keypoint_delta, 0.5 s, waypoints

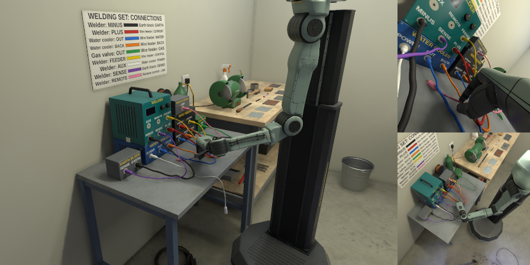R 5 640 1303, -15 87 47, -27 -50 82, 0, tips 20 44 149, 22 66 151, 8 53 90, -13 49 79. Base. Camera 1480, 0 37 93, 100 0 0

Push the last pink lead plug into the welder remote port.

R508478490t502524492i504475491m500500497r500500498 B500500500
